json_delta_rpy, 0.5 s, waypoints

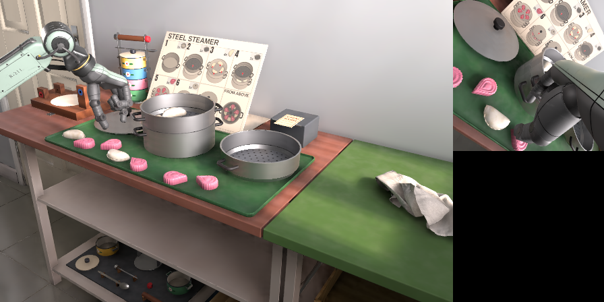R 401 -280 123, -8 -22 -97, 99 -16 -5, 29, tips 19 23 149, 20 89 150, 7 53 90, -14 49 79. Camera -498 -1016 558, 83 36 -43, 40 -92 1

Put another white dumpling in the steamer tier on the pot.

{"arm": {"position": {"x": -5.3, "y": 2.8, "z": -95.7}, "rotation": {"roll": -1.6, "pitch": 0.4, "yaw": 1.6}, "thumb": {"thumb_x": 0.7, "thumb_y": 0.0, "thumb_z": 0.1}, "index": {"index_x": -0.3, "index_y": -0.5, "index_z": 0.5}, "middle": {"middle_x": -0.1, "middle_y": 0.0, "middle_z": 0.1}, "ring": {"ring_x": 0.0, "ring_y": -0.3, "ring_z": -0.7}}}
